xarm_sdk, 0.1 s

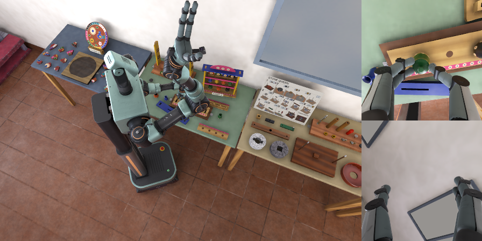R 320 -258 2089, 22 -31 93, 15 95 28, 126, tips 0 -75 146, 12 74 147, -12 74 147. L 428 278 834, 1 2 -100, 57 -82 -1, 28, tips 0 23 146, 12 -22 147, -12 -23 147. Base. Camera 154 -727 2553, 10 43 -90, 96 -29 -3
right.set_servo_cartesian([319.9, -258.5, 2088.5, 16.7, 14.8, -4.6])
right.set_gripper_position(850)
right.move_thumb(0.0, -74.9, 145.6)
right.move_index(11.5, 73.6, 146.7)
right.move_middle(-11.5, 73.6, 146.7)
left.set_servo_cartesian([428.2, 277.7, 833.9, -179.5, -1.3, 34.6])
left.set_gripper_position(190)
left.move_thumb(0.0, 22.6, 145.5)
left.move_index(11.5, -22.2, 146.8)
left.move_middle(-11.5, -23.3, 146.6)
base.move(0.0, 0.0, 0.0)

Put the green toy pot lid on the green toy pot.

right.set_servo_cartesian([319.9, -258.8, 2088.5, 16.7, 14.9, -4.6])
left.set_servo_cartesian([428.2, 277.5, 830.6, -179.5, -1.3, 34.6])
left.set_gripper_position(90)
left.move_thumb(0.0, 14.3, 142.7)
left.move_index(11.5, -15.9, 145.3)
left.move_middle(-11.5, -17.0, 144.6)
base.move(-0.1, 0.0, 0.0)
